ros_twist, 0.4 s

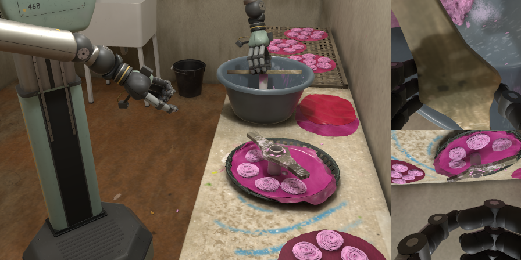R 523 171 275, 52 62 -59, -77 64 0, 0, tips 0 -1 145, 23 11 109, 0 12 109, -23 11 109. L 322 703 197, 43 -14 -89, -36 88 -31, 76, tips 0 49 145, 23 -45 147, 0 -45 147, -23 -44 146. Camera 1435 -361 798, -72 48 -49, 56 82 -2

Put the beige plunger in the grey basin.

right_twist: {linear: {x: 0.000, y: 0.000, z: 0.000}, angular: {x: 0.00, y: 0.00, z: 0.00}}
right_gripper: {position: 0.000}
right_thumb: {thumb_x: 0.000, thumb_y: 0.000, thumb_z: 0.000}
right_index: {index_x: 0.000, index_y: 0.000, index_z: 0.000}
right_middle: {middle_x: 0.000, middle_y: 0.000, middle_z: 0.000}
right_ring: {ring_x: 0.000, ring_y: 0.000, ring_z: 0.000}
left_twist: {linear: {x: -0.023, y: 0.017, z: -0.100}, angular: {x: 0.04, y: 0.18, z: 0.01}}
left_gripper: {position: 0.061}
left_thumb: {thumb_x: 0.000, thumb_y: 0.000, thumb_z: 0.000}
left_index: {index_x: 0.000, index_y: 0.000, index_z: 0.000}
left_middle: {middle_x: 0.000, middle_y: 0.000, middle_z: 0.000}
left_ring: {ring_x: 0.000, ring_y: 0.000, ring_z: 0.000}
